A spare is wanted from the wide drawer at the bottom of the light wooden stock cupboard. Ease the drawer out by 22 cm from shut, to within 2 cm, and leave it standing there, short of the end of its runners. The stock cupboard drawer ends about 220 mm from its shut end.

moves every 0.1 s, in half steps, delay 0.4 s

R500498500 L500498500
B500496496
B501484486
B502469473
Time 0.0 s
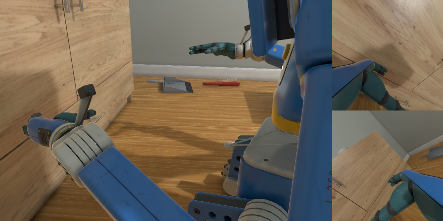C524 R534548500408506461461511592096t515488623i521606624m504606625e652560447 L447560380499517599599490503096t515512623i521394624m504394625e535567282

R504502504 B502456462
B501447454
B501443450
B502444450
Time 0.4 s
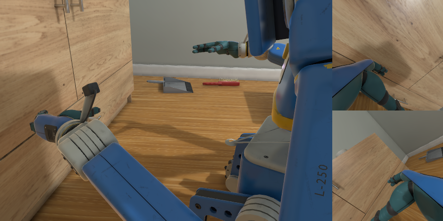C524 R543548508407507465465511593096t515488623i521606624m504606625e659560450 L451561392503516599599490498096t515512623i521394624m504394625e535567290

B502451455
B501461464
B501474476
B501489490
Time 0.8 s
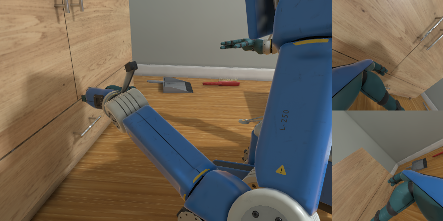C524 R578548535403506479479511597096t515488623i521606624m504606625e684560460 L470560433518517597598490484096t515512623i521394624m504394625e538567320

hold
hold
hold
L502496500
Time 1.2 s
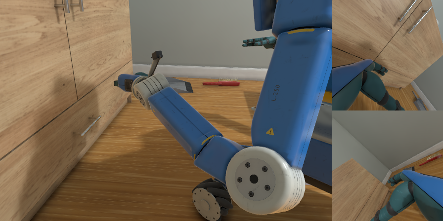C524 R597549546401506486487511598096t515488623i521606624m504606625e697560463 L482560452525517595597490477096t515512623i521394624m504394625e541567334

hold
hold
L494502502494498504500t500495501i500505501m500506500
L488508507488496509500t500489501i500512501m500512500
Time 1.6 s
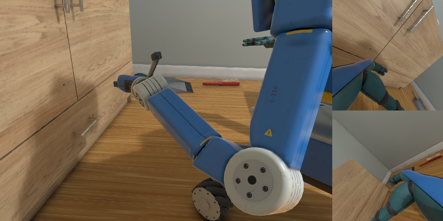C524 R597548545401506486487511598096t515488623i521606624m504606625e696560463 L481560451525517595597490477096t515512623i521394624m504394625e541567334

L480512511484494511500t500488501i500514501m500512500
L475516515479492515500t500488500i500511500m500512500
L471520517475492519500t500488500i500511500m500512500
L471522519473490519500t500488500i500511500m500512500
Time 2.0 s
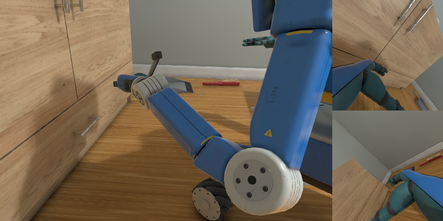C524 R597548545401506486487511598096t515488623i521606624m504606625e696560463 L480562452523522595597492478091t515506624i521401626m504400625e541568336

L469522521471490519500t500488500i500511500m500512500
L469522519469490521500t500489500i500512500m500512500
L469524519469490521500t500490500i500512500m500512500
L469524519471490521500t500491500i500506500m500505500
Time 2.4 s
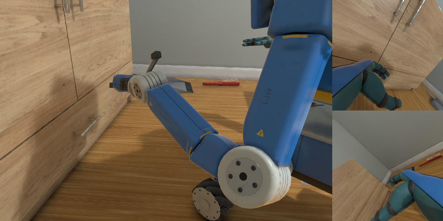C524 R597548545401506486487511598096t515488623i521606624m504606625e696560463 L474567456513540591599501485060t515491624i521417626m504416625e540571344

L469526521471490521500t500497500i500504500m500504500
L469526519473490521500t500497500
L471526519471490519500t500498499i500504499
L471526519471488519500t500492498i500506498m500504499
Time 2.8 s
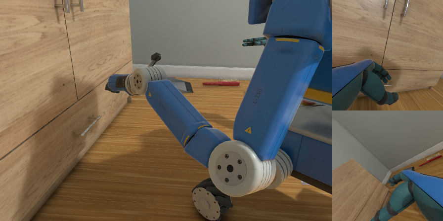C524 R597548545401506486487511598096t515488623i521606624m504606625e696560463 L466573460499560580599514490033t515478625i521430626m504429625e537574354

L471526519471488521500t500499500i500499500m500501500
L471528519471490521500
L471528519471490521500
L471530519471490521500i500499500m500499500e490496543
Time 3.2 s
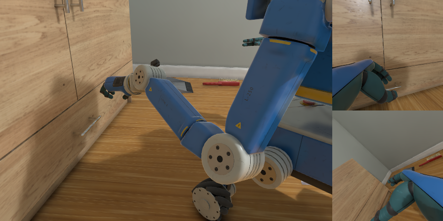C524 R597548545401506486487511598096t515488623i521606624m504606625e696560463 L459580463484574565596527493026t515474624i521435625m504432625e536575364

L471532517471490521500e488494541
L471532517473490519500
L473532515473490519500
L473532515471490521500
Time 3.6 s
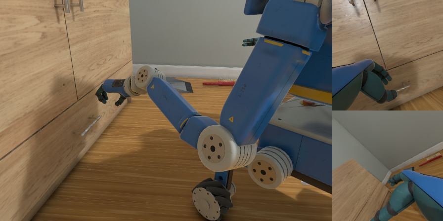C524 R597548545401506486487511598096t515488623i521606624m504606625e696560463 L452587467467583546591540493028t515475624i521432625m504432625e534575374

L477530513475492519500e477486533
L478526511479492515500e467482524
L482522505483494513500e473484519
L488516505486496509500e487490519
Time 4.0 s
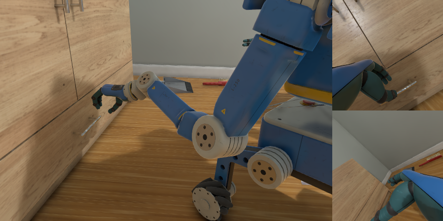C524 R597548545401506486487511598096t515488623i521606624m504606625e696560463 L445595470452584525585552490028t515475624i521432625m504431625e532573383

L494506502492498504500
L498500500
hold
hold
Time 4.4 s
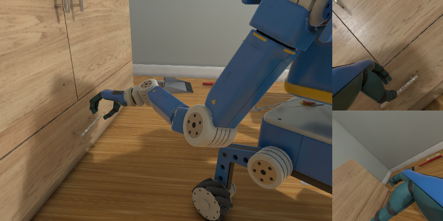C524 R597548545401506486487511598096t515488623i521606624m504606625e696560463 L441600471443581511580558486028t515475624i521432625m504431625e527570388

hold
hold
L500496500
L500494500
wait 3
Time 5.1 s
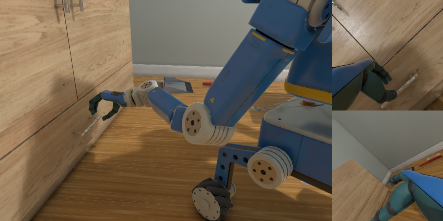C524 R597548545401506486487511598096t515488623i521606624m504606625e696560463 L441600471442581510580558485028t515475624i521432625m504431625e527570388

L490516498
L476534499502498500500
L470542499
L470542499
L474536501
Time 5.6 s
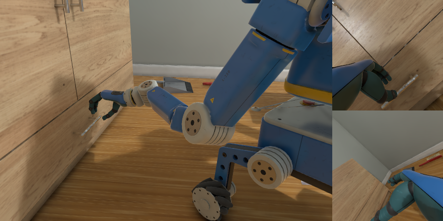C524 R597548545401506486487511598096t515488623i521606624m504606625e696560463 L440600471442581510580559485028t515475624i521432625m504431625e527569389

L480526501t500495500i500504500m500505500
L486516503
L490510500t500495500i500505500m500505500
Lt500496500i500505500m500505500
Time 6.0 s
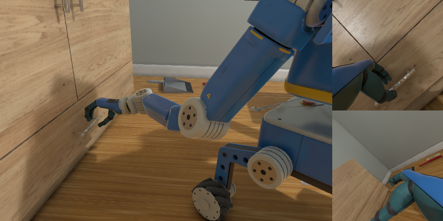C524 R597548545401506486487511598096t515488623i521606624m504606625e696560463 L434610471442581510580559487028t515475624i521432625m504431625e524567393

L500500500t500496500i500505500m500505500
Lt500496500i500505500m500505500
Lt500496500i500501500m500500499
Lt500496500i500499500m500499499
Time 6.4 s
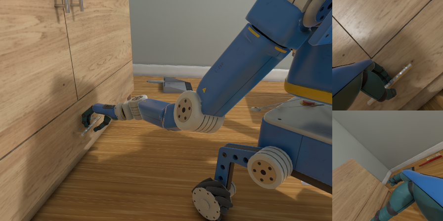C524 R597548545401506486487511598096t515488623i521606624m504606625e696560463 L431613472442581510580559486018t515470624i521436625m504437625e522565395

Lt500496500
Lt500496500
Lt500496500
L500496498500500502500t500496500
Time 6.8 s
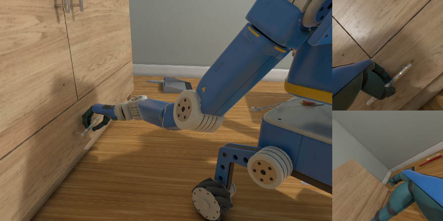C524 R597548545401506486487511598096t515488623i521606624m504606625e696560463 L431614472442581510580559486011t515465624i521439626m504439626e522565396

Lt500499500i500502500
Lt501490496i499509497m500504498
Lt502480491i499516494m500508497
L508496498t503474487i499519492m500510496
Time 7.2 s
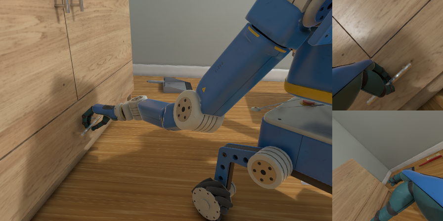C524 R597548545401506486487511598096t515488623i521606624m504606625e696560463 L431614472442581510580559486008t516461625i521438626m504438625e522565396

L516494497
L530494497t502477489m501510496
L546492494t502478489m501510496
L562490491
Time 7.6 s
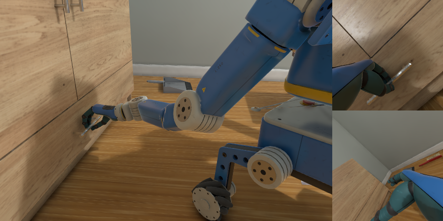C524 R596548545401506486487511598096t515488623i521606624m504606625e696560463 L431614471442581510580559486003t516458624i521440625m504439625e522565395

L572490489
L578490488e530524455
L582490488e524520453
L584490488
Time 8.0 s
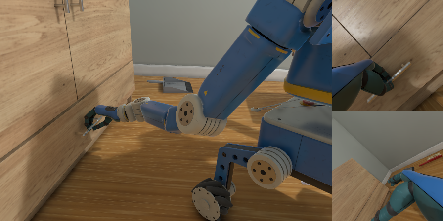C524 R596548545401506486487511598096t515488623i521606624m504606625e696560463 L436614470442581510580559486002t517455623i521437626m504437626e527569392

L583490486
L581490486e541518466
L583490486e524512463
L583490486e524510465
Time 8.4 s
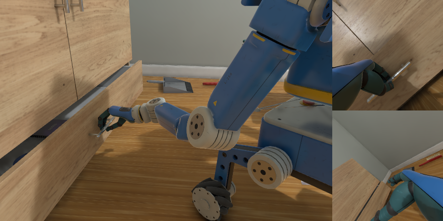C524 R596548545401506486487511598096t515488623i521606624m504606625e696560463 L451614468442581510580559486002t517455623i521437626m504437626e533573383

L583490486
L577490486
L570490489e525508477
L560490489e513504479
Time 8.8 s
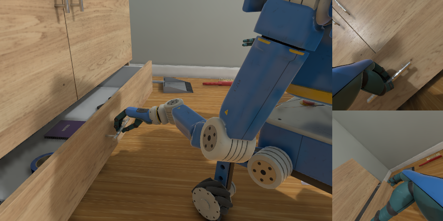C524 R596548545401506486487511598096t515488623i521606624m504606625e696560463 L466614465442581510580559486002t517455623i521437626m504438626e538576377

L550490492e507502484
L540490492e507502488
L530490495
L520490495
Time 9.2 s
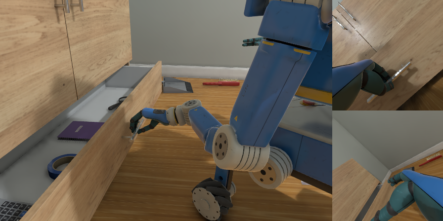C524 R596548545401506486487511598096t515488623i521606624m504606625e696560463 L479614463442581510580559486002t517455623i521438626m504438626e543577372

L514490497
hold
hold
L508490498t501489495i499511497m500505498
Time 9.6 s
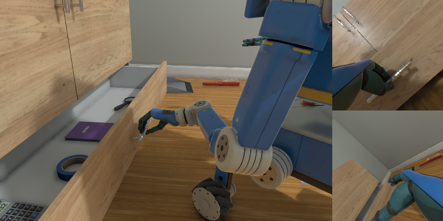C524 R596548545401506486487511598096t515488623i521606624m504606625e696560463 L485615462442581510580559486002t517455623i521438626m504438626e544578371

L504490498t500499500i500501500m500501500
Lt500502500i500498500m500498500
Lt500504500i500496500m500496500
Lt499515500i500491499m500491499
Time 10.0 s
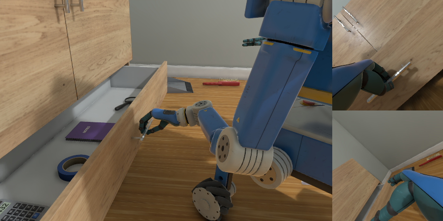C524 R596548545401506486487511598096t515488623i521606624m504606625e696560463 L485615462442581510580559486002t517455623i521437626m504438626e544578371

Lt498532500i499482499m500481498
Lt498526501i500483499m500485499
L502496500t499515500i500493499m500493499
L506488500t500504500i500501500
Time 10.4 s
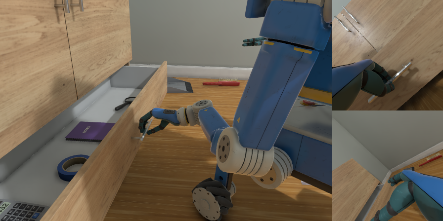C524 R597548545401506486487511598096t515488623i521606624m504606625e696560463 L486614462442581510579559486014t517461623i521432626m504432626e544578371

L512478497
L524462495m500501500e495498488
L534446494e497498486
L540426492e507502488
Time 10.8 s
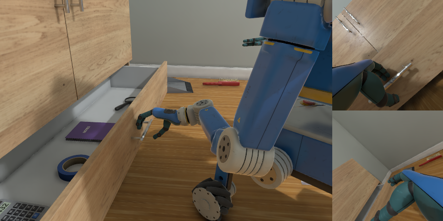C524 R597548545401506486487511598096t515488623i521606624m504606625e696560463 L486613462442581510579559486052t515486624i521418625m504419625e545578371

L544414492e504500492
L542414492e498500498
L536422494e498500504
L526438495e490498508
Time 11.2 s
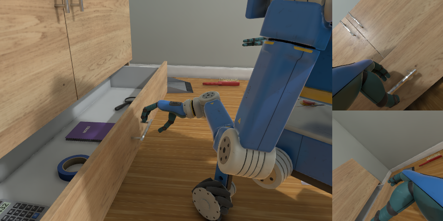C524 R597548545401506486487511598096t515488623i521606624m504606625e696560463 L493602461442581510579559486052t515487624i521420625m504419625e545578368

L518452497e488496509
L508474498e494498504
hold
hold
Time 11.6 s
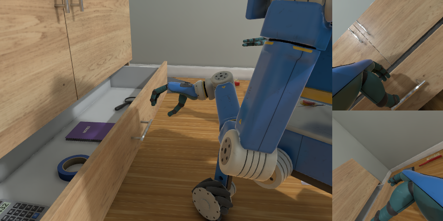C524 R597548545401506486487511598096t515488623i521606624m504606625e696560463 L501586460442581510580559486052t515487624i521420625m504420625e544577368

hold
hold
hold
hold
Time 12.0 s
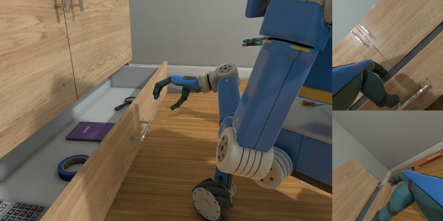C524 R597548545401506486487511598096t515488623i521606624m504606625e696560463 L502583459442581510579559486052t515487624i521420625m504420625e543577369

hold
hold
hold
hold
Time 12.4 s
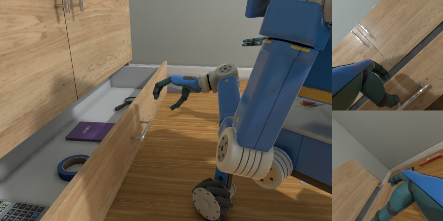C524 R597548545401506486487511598096t515488623i521606624m504606625e696560463 L502583459442581510579559486052t515487624i521420625m504420625e543577369

hold
hold
hold
hold
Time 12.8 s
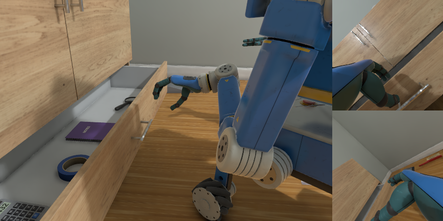C524 R597548545401506486487511598096t515488623i521606624m504606625e696560463 L502583459442581510579559486052t515487624i521420625m504420625e543577369

done
